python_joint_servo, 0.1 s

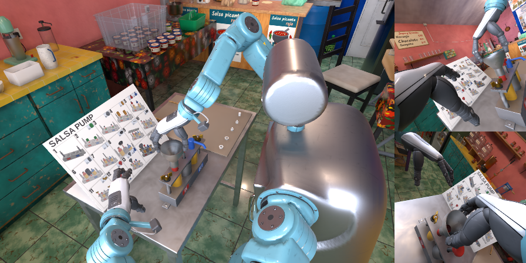R joints 147 11 -107 113 92 -62 84, 440 38 220, 0 -2 -100, 95 32 0, 67, tips 15 6 125, 21 88 126, 4 88 126. L joints 64 78 -52 120 127 -28 -26, 488 193 176, 15 -62 -77, -64 53 -56, 96, tips 15 12 123, 21 -106 124, 4 -106 125. Torso joints 225. Base. Camera 153 509 730, 30 -71 -63, -93 -36 -3
right.servo_j([2.569, 0.200, -1.872, 1.967, 1.600, -1.085, 1.475])
right.gripper.move(0.067)
right.move_thumb(0.015, 0.006, 0.125)
right.move_index(0.021, 0.088, 0.126)
right.move_middle(0.004, 0.088, 0.126)
left.servo_j([1.111, 1.366, -0.907, 2.092, 2.217, -0.486, -0.445])
left.gripper.move(0.096)
left.move_thumb(0.015, 0.012, 0.123)
left.move_index(0.021, -0.106, 0.124)
left.move_middle(0.004, -0.106, 0.125)
torso.move(0.225)
base.move(0.000, 0.000, 0.000)

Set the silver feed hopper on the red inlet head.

right.servo_j([2.563, 0.198, -1.877, 1.973, 1.588, -1.080, 1.486])
right.gripper.move(0.052)
right.move_thumb(0.016, 0.027, 0.124)
right.move_index(0.021, 0.076, 0.125)
right.move_middle(0.004, 0.080, 0.125)
